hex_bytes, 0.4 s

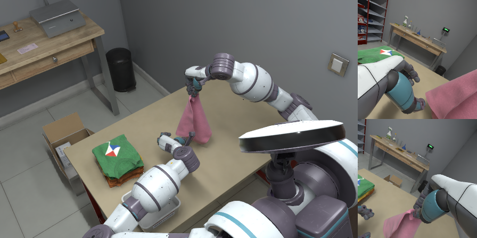R 8 952 1131, -15 99 8, -60 -15 79, 0, tips 19 47 153, 25 65 155, 5 62 154. L -76 1147 1036, 24 58 78, 96 0 -29, 49, tips 21 -23 153, 30 -93 154, 6 -93 154. Base. Camera 1307, -4 70 71, 100 5 0

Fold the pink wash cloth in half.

800800800800800800FFF80080080080080080080080080080080080080080080094E800800800800800800800800800800800800
